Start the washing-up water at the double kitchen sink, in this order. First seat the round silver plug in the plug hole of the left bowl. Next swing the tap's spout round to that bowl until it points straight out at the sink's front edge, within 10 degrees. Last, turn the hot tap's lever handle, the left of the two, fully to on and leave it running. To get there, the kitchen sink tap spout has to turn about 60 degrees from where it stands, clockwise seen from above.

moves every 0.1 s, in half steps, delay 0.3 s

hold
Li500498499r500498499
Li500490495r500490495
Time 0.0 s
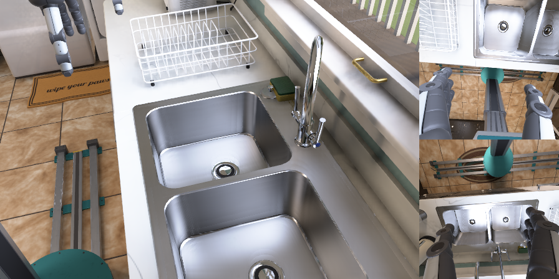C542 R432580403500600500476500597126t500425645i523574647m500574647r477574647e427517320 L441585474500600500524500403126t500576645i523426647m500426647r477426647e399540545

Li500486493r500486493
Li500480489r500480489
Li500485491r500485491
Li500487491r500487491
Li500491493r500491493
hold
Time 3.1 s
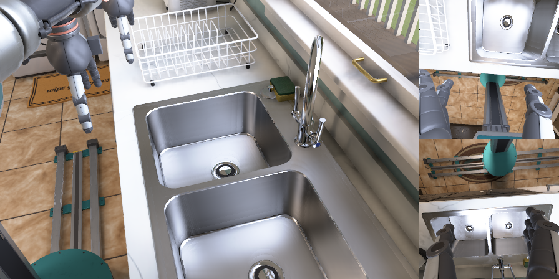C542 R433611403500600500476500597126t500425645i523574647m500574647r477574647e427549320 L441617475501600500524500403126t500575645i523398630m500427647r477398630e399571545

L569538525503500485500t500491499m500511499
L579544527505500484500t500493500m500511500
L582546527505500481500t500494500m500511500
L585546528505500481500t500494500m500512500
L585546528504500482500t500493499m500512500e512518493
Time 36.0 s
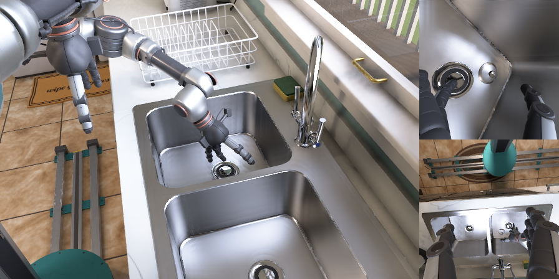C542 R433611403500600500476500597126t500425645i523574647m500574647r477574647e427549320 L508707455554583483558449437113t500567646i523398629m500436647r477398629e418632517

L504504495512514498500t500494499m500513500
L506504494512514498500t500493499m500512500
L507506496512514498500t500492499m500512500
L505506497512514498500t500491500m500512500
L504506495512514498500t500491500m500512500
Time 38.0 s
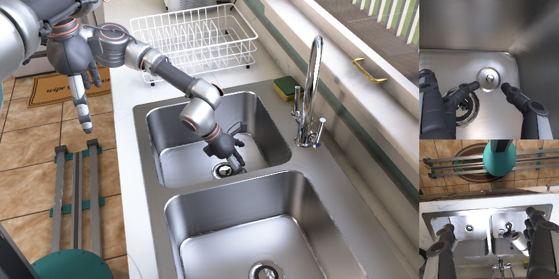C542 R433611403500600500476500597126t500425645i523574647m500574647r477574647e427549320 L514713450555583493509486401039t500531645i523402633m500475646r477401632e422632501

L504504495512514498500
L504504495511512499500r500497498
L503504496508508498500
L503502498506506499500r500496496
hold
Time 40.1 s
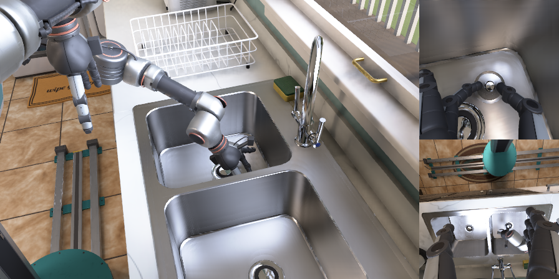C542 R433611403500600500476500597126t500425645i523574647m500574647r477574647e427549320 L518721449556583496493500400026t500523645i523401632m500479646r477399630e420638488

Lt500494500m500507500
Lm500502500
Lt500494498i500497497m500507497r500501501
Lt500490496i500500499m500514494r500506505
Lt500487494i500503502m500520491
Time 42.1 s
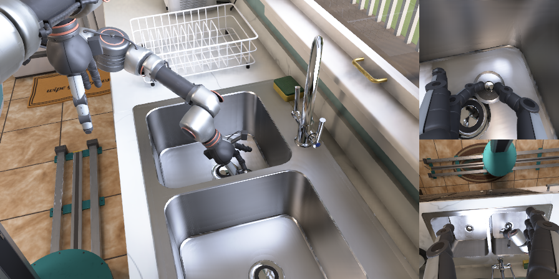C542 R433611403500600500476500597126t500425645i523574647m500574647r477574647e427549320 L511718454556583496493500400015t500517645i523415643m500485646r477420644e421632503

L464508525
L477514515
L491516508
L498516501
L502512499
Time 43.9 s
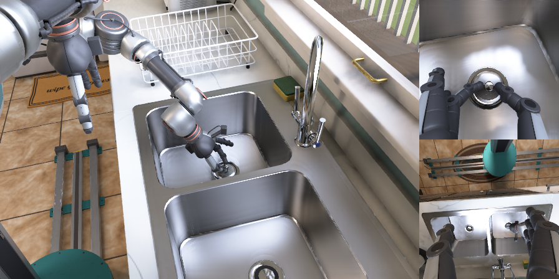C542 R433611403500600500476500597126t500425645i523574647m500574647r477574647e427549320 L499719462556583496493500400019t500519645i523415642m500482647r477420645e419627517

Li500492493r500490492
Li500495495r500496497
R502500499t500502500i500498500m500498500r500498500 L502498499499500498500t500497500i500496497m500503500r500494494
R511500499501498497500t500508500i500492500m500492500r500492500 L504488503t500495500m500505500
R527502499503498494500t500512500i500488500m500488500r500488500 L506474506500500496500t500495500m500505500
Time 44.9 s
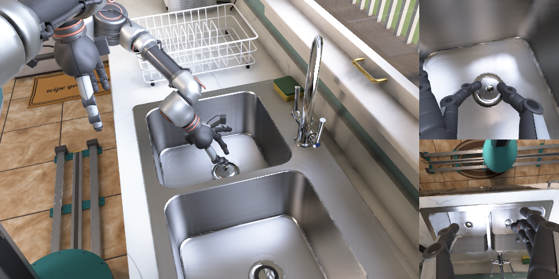C542 R441611403506600503473499596106t500437646i523560647m500560647r477560647e427551318 L501708464560580496494500400024t500522645i523397629m500480647r477398629e419620522

R603506491510490474500t500507500i500487500m500487500r500487500e504524479 L524400519500498484500t500495500m500505500
R603508491510490474500t500509500i500488500m500488500r500488500e505528481 L531406515500496484500t500495500m500505500
R604508492511492475500t500510500i500488500m500488500r500488500e507528484 L542410513499496482500t500495500m500505500
R605508491511492475500t500510499i500495500m500495500r500495500e508528486 L553414509500498479500t500495500m500505500
R605506491510490474500t500510499i500495500m500495500r500495500e508530486 L559418508500500479500t500495500m500506500
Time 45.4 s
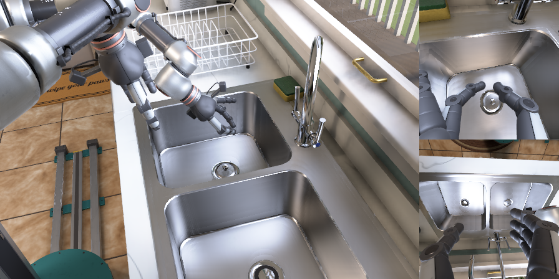C542 R468613400526595514464496593079t500445645i523542646m500542646r477542646e429558312 L508680469571570498497500400010t500515645i523397629m500487647r477397629e417606529

R605506491512490473500t500510500i500496500m500496500r500496500e509532488 L564422508500500479500t500495500m500505500
R604508492512490473500t500511500e508522493 L566422507499500478500t500497500m500501500
R603508491510490474500t500504500e508514498 L560430505500500479500t500492497i500502502m500513494r500501501
R604508492510490474500t500513498i500491499m500491499r500491499e511512503 L553440505499500482500t500482490i500505504m500529483r500504503
R604506492512490473500t500504500i500499500m500499500r500499500e513516507 L539456503499500487500t500479488i500506505m500533479r500508506
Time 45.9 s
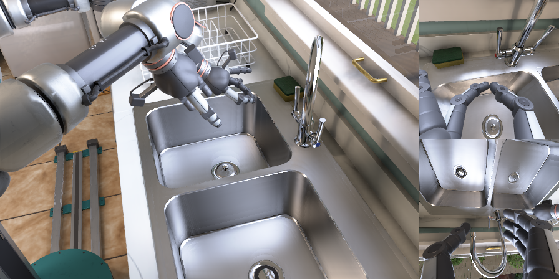C542 R498615398545585527455496589056t500459645i523533647m500533647r477533647e432566310 L524657471583556498498500400000t500509645i523397629m500494647r477397629e418599527

R604508492511492475500t500508499i500497499m500497499r500497499e518520511 L524474505t500486492i500506505m500523486r500506505
R597510496511492478500t500500501i500503500m500503500r500503500e523522517 L511488503500500496500t500493496i500506505m500513493r500506505
R583516501510494481500e523520521 Lt500500499i500506505m500503498r500507505
R567522508506496485500e524518526 Lt500500499i500507505
R553524516504498491500e526518529 Li500502501m500503498
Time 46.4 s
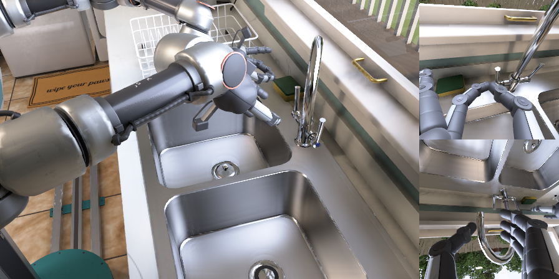C542 R526617396559570539446498584041t500469644i523528646m500528646r477528646e437571313 L535644472589546498498500400000t500507644i523404634m500496646r477404635e419596524

R540524519e525520527 Li500498498r500502501
R529524518501500497500t500503500i500498501m500498501r500498501 Li500498498
R519518513t500509500i500492501m500492501r500492501 Li500501500m500503499r500500499
R511510508t500512500i500488500m500488500r500488500 Lr500499499
R505504504t500512500i500488500m500488500r500488500 Lr500498499
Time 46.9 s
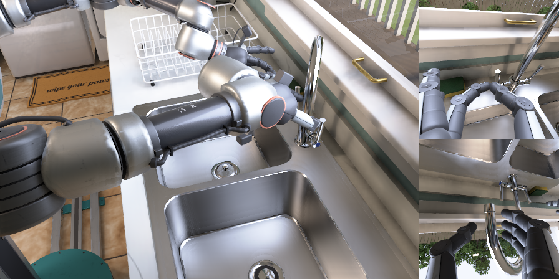C542 R542623400564563544444500583045t500468645i523530646m500530646r477530646e443576320 L535644472589545498498500400000t500509644i523408638m500495646r477411640e419597524

Rt500509498i500495499m500495499r500495499
Rt500518493i500491497m500491497r500491497 Li500499500
Rt500525487i500487494m500486494r500488494
Rt500517492i500490497m500489496r500492497
Rt500513495m500488497
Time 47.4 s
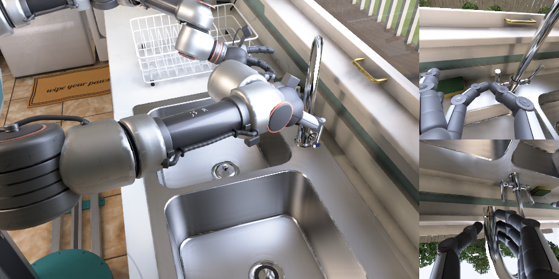C542 R544625401564563544444500583020t500482644i523519647m500520647r477518646e444577322 L535644472589545498498500400000t500509644i523410638m500495646r477410638e419597524

Ri500489497m500488496r500499501
Li500500499
R496500500i500490497
R488500502t500511496i500491498m500489497 Li500500499
R474500508t500510496i500492498m500490497r500501500
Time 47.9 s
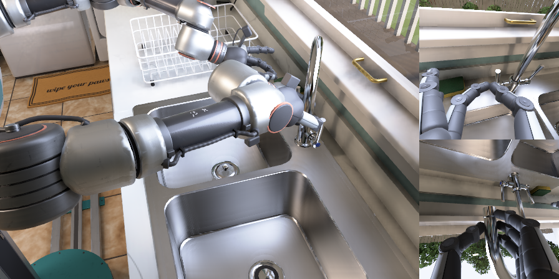C542 R544626401564563544444500583016t500485643i523517646m500519646r477510644e444577322 L535644472589545498498500400000t500509644i523409638m500495646r477410638e419597524

R460500515t500509496m500491497
R447500523499500498500t500508497i500493498
R438500533499502498500t500507498r500502501 Li500500501
R436500541m500492498 Lt500498499
R436500545t500507498
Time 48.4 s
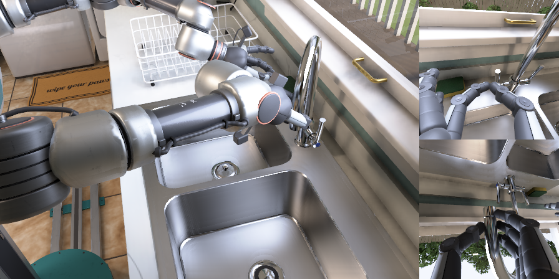C542 R536626405565563543444500583017t500484643i523518647m500519647r477510644e441570321 L535644472589545498498500400000t500509644i523410638m500495646r477410638e419597524

R442500551i500494498e493460532
R446500555499502503500t500506497i500496498m500493497r500501500e501482527
R454502560t500505498i500497499r500501500e512500525 Lm500504498
R458502565500502500500i500498499r500501500e517508530
R466500565t500506498i500498500e519514530
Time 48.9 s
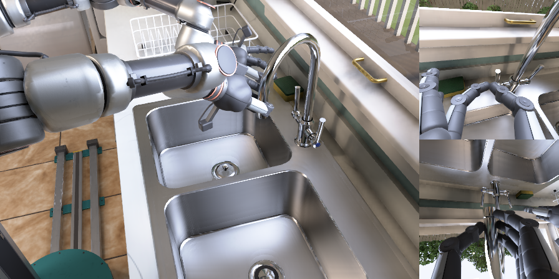C542 R519625417566563542446500584018t500484644i523516646m500519647r477512645e438558329 L535644472589545498498500400000t500509644i523409638m500495646r477410638e419597524

R473500561t500508497m500491497r500499500e527532524 L500500500
R480500550t500509497i500497500e528542514
R488500532500500500500t500510497i500496499m500490497r500497500e521536509
R494500517m500489497r500497499e512522505
R495500507500500500500t500509497i500497499r500498499e505512502
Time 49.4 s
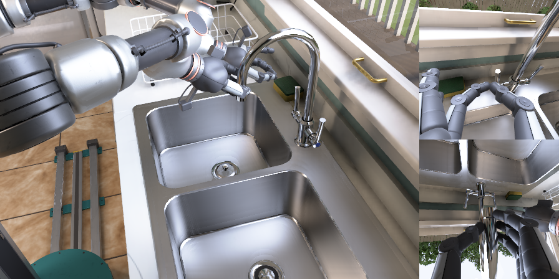C542 R511626434566563541447500585018t500484644i523515646m500519647r477513645e444564335 L535644472589545498498500400000t500509644i523409639m500495646r477410639e419597524

Rt500507498i500498499m500490497e502504499
Rt500506498i500499500m500492497r500499499
Rt500505498i500500501r500500499 Lm500503499
Rt500502499i500500501m500496499r500499500
Rt500501500i500500499m500499500r500499500
R496498497t500499500i500501499m500501500r500501500
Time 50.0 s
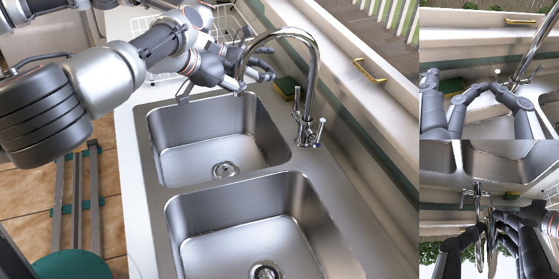C542 R510626436566563541447500585019t500483644i523515647m500520647r477514645e446567336 L535644472589545498498500400000t500509644i523409639m500495646r477410638e419597524

R496496497t500499500i500502500m500502500
R494494497t500498500i500503501m500502500r500502500
R489490492t500498500i500504500m500503500r500502500
R481482487t500491500i500509500m500507499r500510500
R471472482t500486500i500514500m500511499r500518500
R461464476t500482500i500518500m500515499r500522499
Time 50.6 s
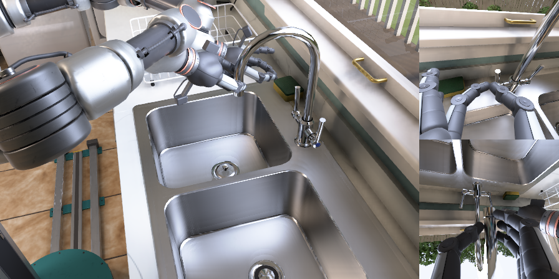C542 R508624435566563541447500585024t500481644i523518646m500523648r477517646e445566335 L535644472589545498498500400000t500509644i523409639m500495646r477410639e419597524

R454456471t500483500i500516500m500513500r500516500
R454456471
R458460475
R469470481
R479480487
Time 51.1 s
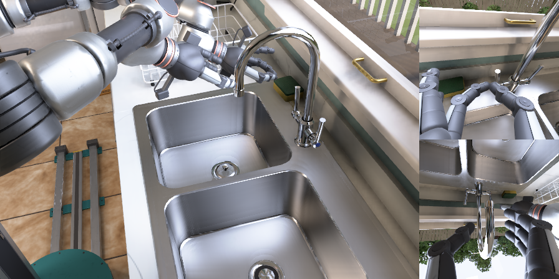C542 R498614428566562541447500585061t500461645i523538646m500539647r477540646e439560326 L535644472589545498498500400000t500509644i523409639m500495646r477410639e419597524

R489490492
hold
Lm500504498
hold
hold
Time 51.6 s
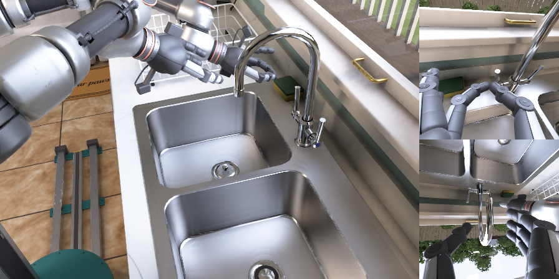C542 R492609425566563541447500585065t500458645i523540646m500540647r477540646e435558322 L535644472589545498498500400000t500509644i523409639m500495646r477410639e419597524

L511500496
L527502492501498497500
R500500500 L545502486502494495500
L559502478501494493500
L565504477500494491500
L563506478500494491500
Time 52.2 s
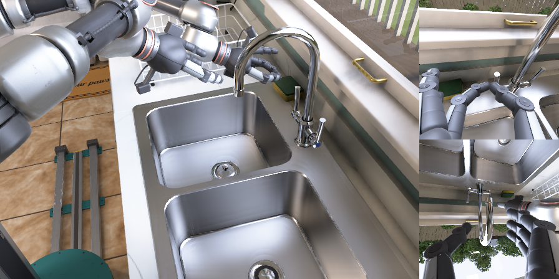C542 R492609425566563541447501585065t500458645i523540646m500540647r477540646e435558322 L540645471590543500500500400000t500509644i523409639m500495646r477410639e422599517

L550516483501494493500
L533526489
L518536495m500503499
L507542501
L503536501
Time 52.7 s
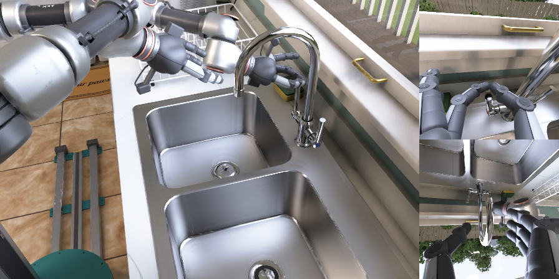C542 R492609425566563541447500585065t500458645i523540646m500540647r477540646e435558322 L554647466592539504504500400000t500509644i523410639m500495646r477410639e426605499

L502524499
L502510499
hold
hold
hold
